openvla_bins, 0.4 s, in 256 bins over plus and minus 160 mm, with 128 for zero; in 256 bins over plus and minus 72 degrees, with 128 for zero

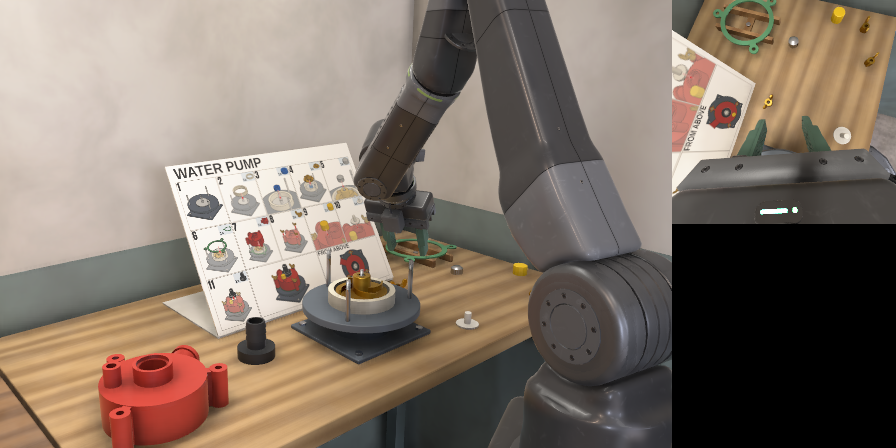R 130 39 1179, 21 71 67, 89 14 -43, 50. Base. Camera 484, 1 -96 -28

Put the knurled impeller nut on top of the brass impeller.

176 132 194 129 125 127 116 128 128 128
